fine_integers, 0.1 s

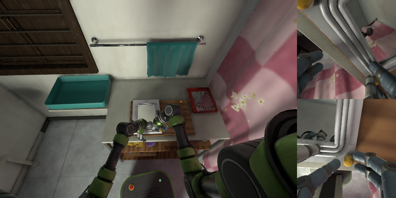R 413 -158 842, 0 -7 -100, 5 -100 7, 22, tips 0 -19 145, 12 20 146, -12 21 146. L 409 -71 830, -8 -32 -95, 65 -73 19, 79, tips 0 49 146, 12 -48 146, -12 -48 147. Base. Head -11 54. Camera 102 -15 1663, 57 -12 -81, -20 -98 0
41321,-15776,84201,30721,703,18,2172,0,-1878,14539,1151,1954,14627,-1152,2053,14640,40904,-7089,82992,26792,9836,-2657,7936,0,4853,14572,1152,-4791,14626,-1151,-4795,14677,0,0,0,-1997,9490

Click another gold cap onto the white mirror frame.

41390,-15789,83755,30719,703,33,2000,0,-1723,14535,1152,1742,14628,-1151,1787,14638,40682,-6885,82180,27074,9988,-2883,6488,0,4128,14619,1151,-4826,14625,-1151,-4830,14676,-4,-12,1,-2002,9494
